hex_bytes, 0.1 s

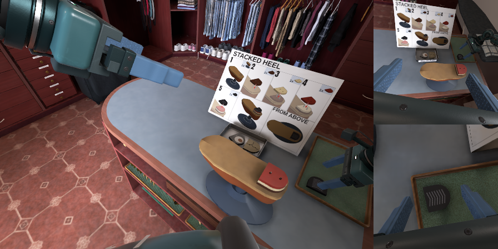R 435 502 302, -32 92 25, 60 -1 80, 84. L -53 117 258, 68 56 48, 58 -1 -81, 110. Base. Camera 572, 0 69 73, 100 0 0

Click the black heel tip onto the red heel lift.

80080080080080080037E800800800800800800000800800800
